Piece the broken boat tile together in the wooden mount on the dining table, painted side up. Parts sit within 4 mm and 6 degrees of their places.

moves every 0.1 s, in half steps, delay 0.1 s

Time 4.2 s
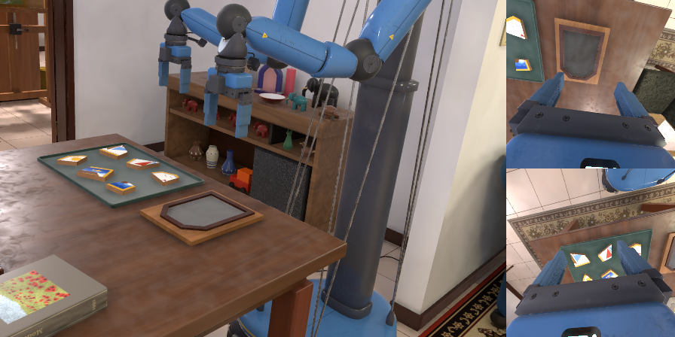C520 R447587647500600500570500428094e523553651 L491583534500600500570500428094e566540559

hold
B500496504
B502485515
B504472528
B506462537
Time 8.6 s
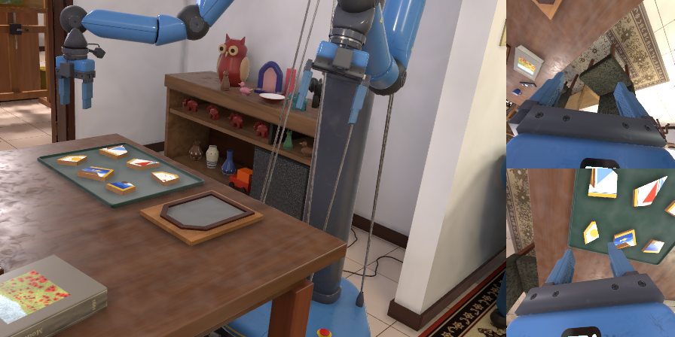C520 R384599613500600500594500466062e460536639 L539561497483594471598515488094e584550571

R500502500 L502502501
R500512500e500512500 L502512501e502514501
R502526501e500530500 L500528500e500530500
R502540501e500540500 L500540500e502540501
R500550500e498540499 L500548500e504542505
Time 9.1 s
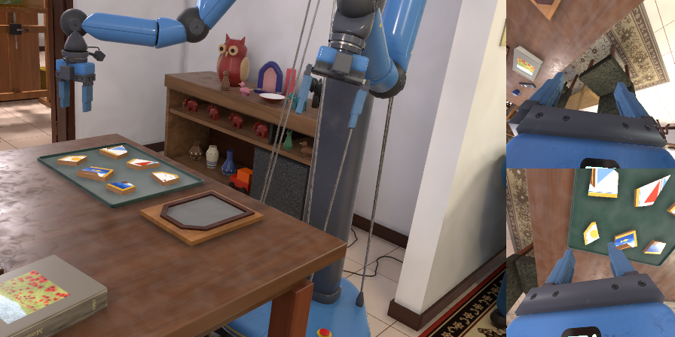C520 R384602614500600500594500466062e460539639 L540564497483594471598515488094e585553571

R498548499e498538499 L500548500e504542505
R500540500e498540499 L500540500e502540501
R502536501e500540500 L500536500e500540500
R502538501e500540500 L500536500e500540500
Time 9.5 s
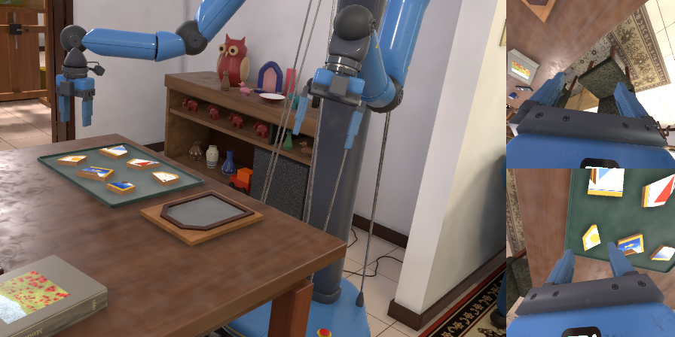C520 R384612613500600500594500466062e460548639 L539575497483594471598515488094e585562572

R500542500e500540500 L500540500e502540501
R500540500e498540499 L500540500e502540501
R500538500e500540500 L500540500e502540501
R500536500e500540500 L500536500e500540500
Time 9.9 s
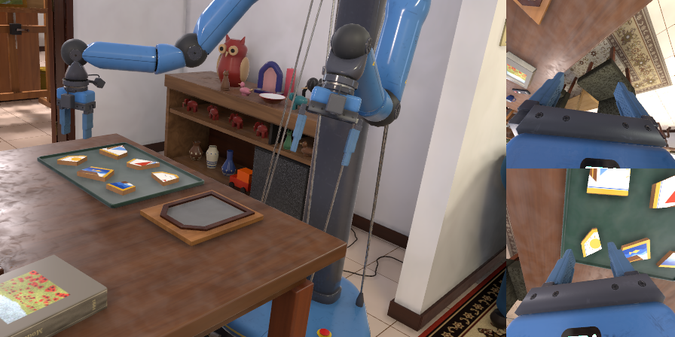C520 R384622614500600500594500466062e460557639 L539584497482594471598515488094e585571572

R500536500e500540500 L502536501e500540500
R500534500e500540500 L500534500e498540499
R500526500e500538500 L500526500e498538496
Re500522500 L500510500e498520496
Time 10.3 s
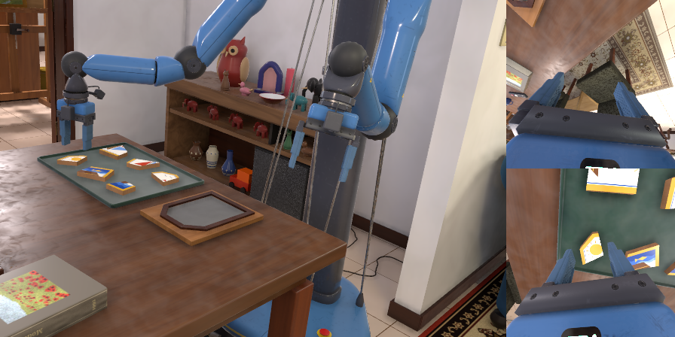C520 R384630613500600500594500466062e460566639 L539592497483594471598515488094e585580571

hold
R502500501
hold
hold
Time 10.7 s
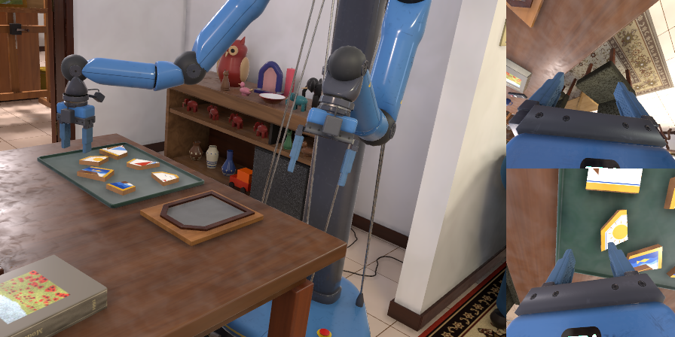C520 R384631613500600500594500466062e460568639 L539593497483594471598515488094e584582571

hold
R504500500
R512502503
R533506508
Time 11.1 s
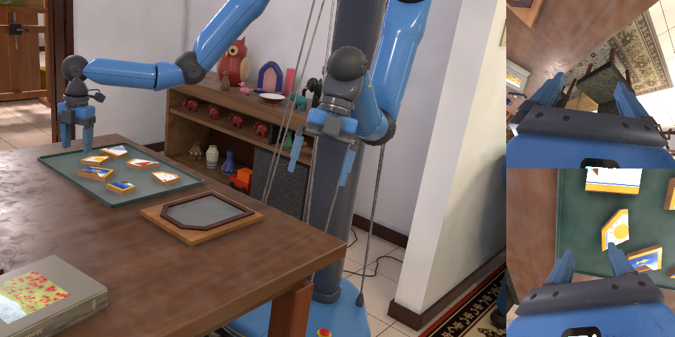C520 R384631614500600500594500466062e460569639 L539593497483594471598515488094e584582571

R548508513
R555508517 L502500501
R552508515500502500500
R536508510
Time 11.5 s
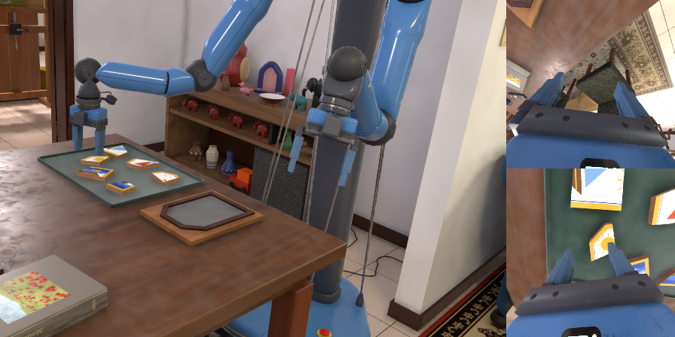C520 R393633616499600500594501466062e469575642 L539593497483594471598515488094e584582571

R519504504
R508502502501500498500
hold
hold
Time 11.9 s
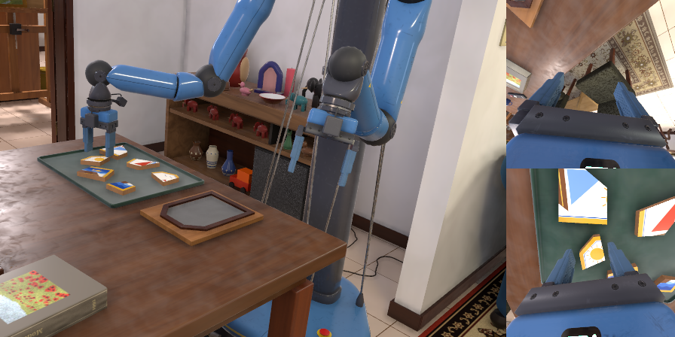C520 R399634617500600500594500465062e475577643 L539593497483594471598515488094e584582571

hold
R500502500
R498506499
R498514499
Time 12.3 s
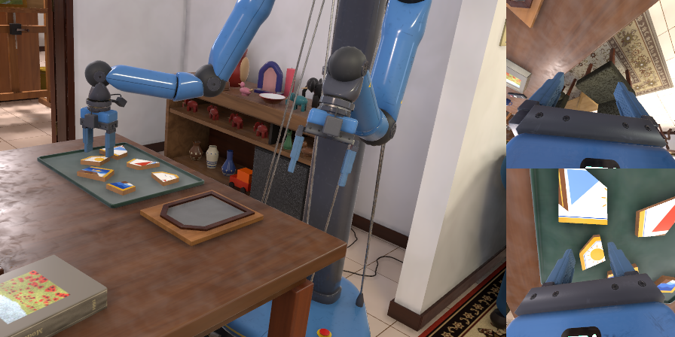C520 R399634617500600500594500465062e474577643 L539593497483594471598515488094e584582571

R500518500
R500516500
R500508500
R500502500
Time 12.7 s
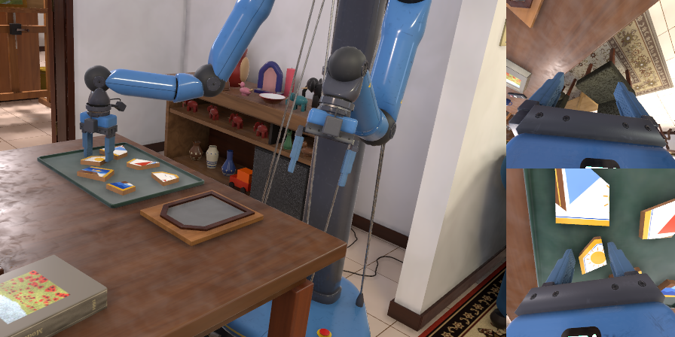C520 R399638617500600500594500465062e474577643 L539593497483594471598515488094e584582571

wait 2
R502500501500500500475
hold
R500500500
hold
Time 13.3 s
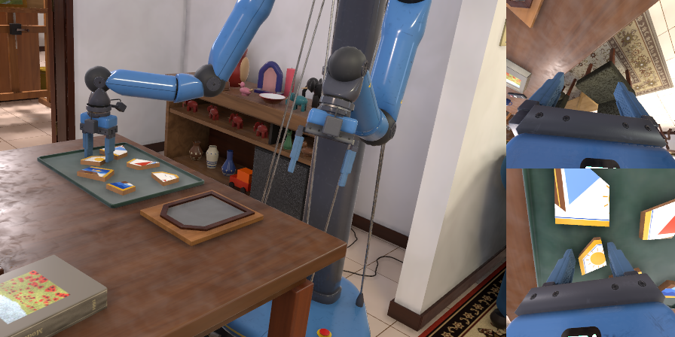C520 R399638617500600500594500465054e474577643 L539593497483594471598515488094e584582571

hold
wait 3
R500496500
R500490500
R500478500
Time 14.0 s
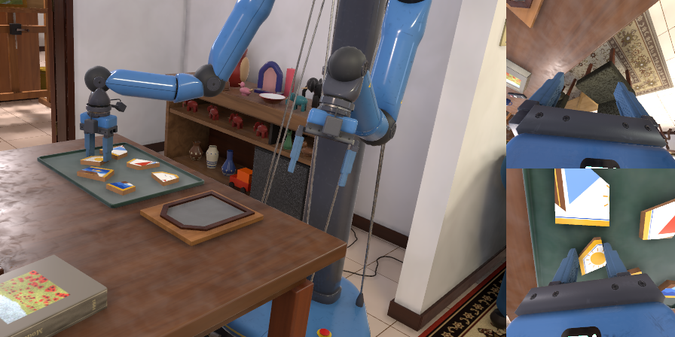C520 R399638617500600500594500465048e474577643 L539593497483594471598515488094e584582571

R502466501
R505458496500498500500
R512460488500494500500
R527474467500486500500
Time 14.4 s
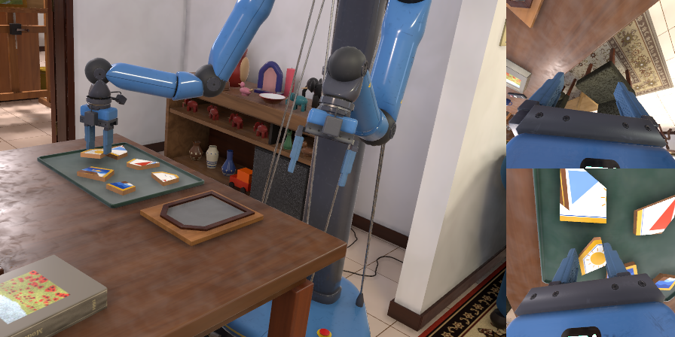C520 R399631617500600500594500466048e475577643 L539593497483594471598515488094e584582571

R545486443498476499500
R565494422500466500500
R580498406501458498500
R588500396499454497500
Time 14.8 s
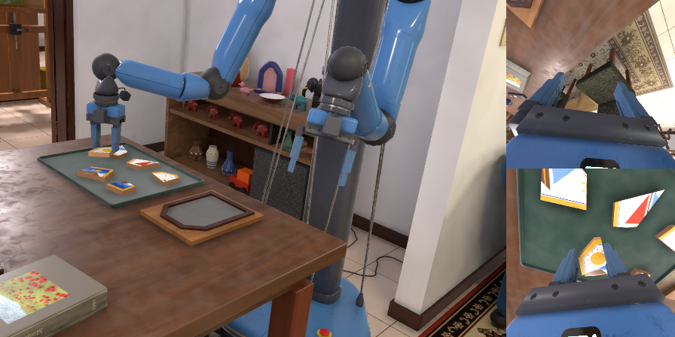C520 R408627605499600500599501483048e480579640 L539593497483594471598514488094e584582571

R590500393498454499500
R590500393498452499500
R590500393498452499500
R588500392498454499500
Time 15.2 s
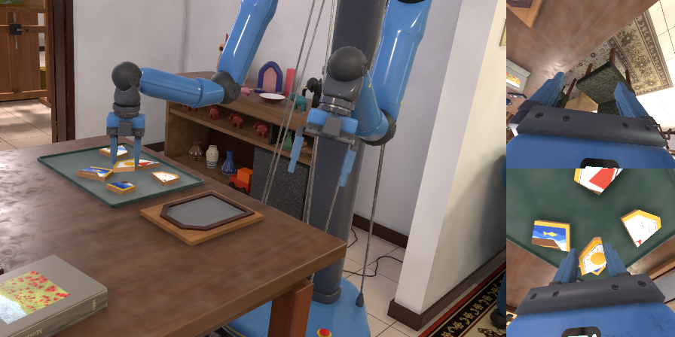C520 R428627581500600501598500519048e487580634 L539593497483594471598514488094e584582571

R588500392498452499500
R588502392498452499500
R587506393498454499500
R583510400498456499500
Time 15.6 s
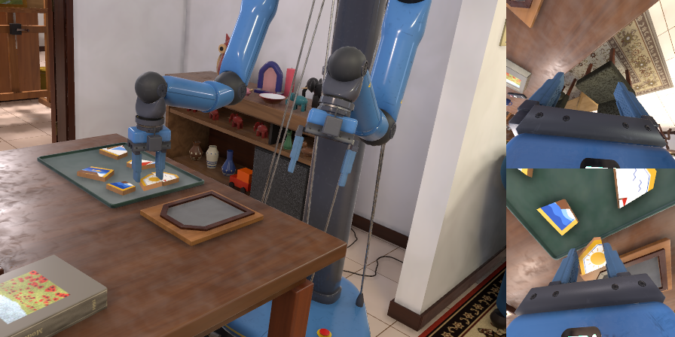C520 R447628557500600500585500553048e490578624 L539593497483594471598514488094e584582571

R573514413498462499500
R552514436498472499500
R532512458498482499500
R515508479
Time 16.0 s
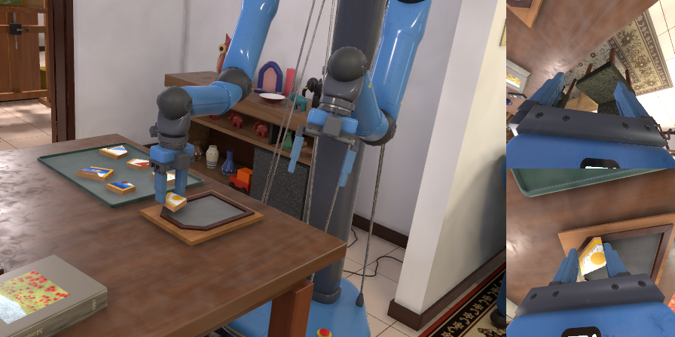C520 R463631538500600501567499575048e493573612 L540593497483594471598514488094e584582571

R504502493500498500500
hold
R500500500
R500500500
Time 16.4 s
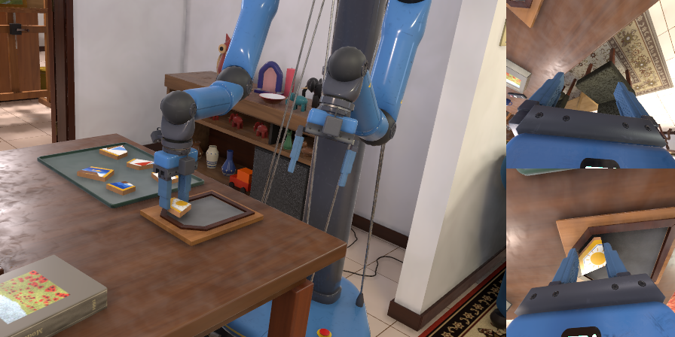C520 R465632536500600500564499577048e493571610 L539593497483594471598515488094e584582571

hold
hold
R499500502
R499502502
R500508500
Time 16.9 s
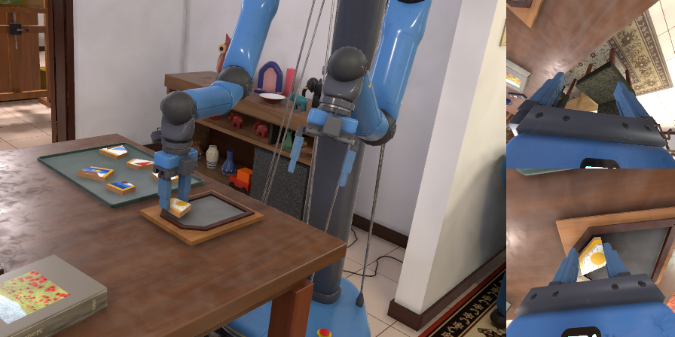C520 R465632536500600500564500577048e493572610 L539593497483594471598515488094e584582571

R500512500
R497510501
R496508500
R497504501
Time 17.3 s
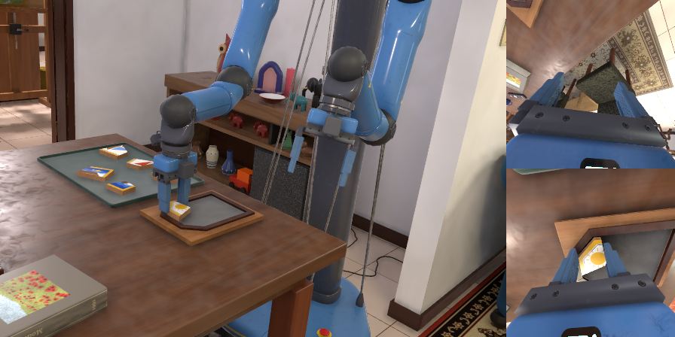C520 R464634536500600501564499577048e493571610 L539593497483594471598515488094e584582571

R499502502
hold
hold
R500500500499500502510
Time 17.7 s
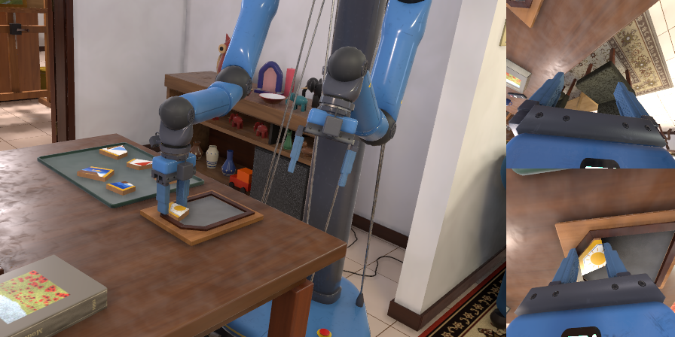C520 R464635536500600500564500577048e493571610 L539593497483594471598515488094e584582571

R500500500499500502506
hold
hold
hold
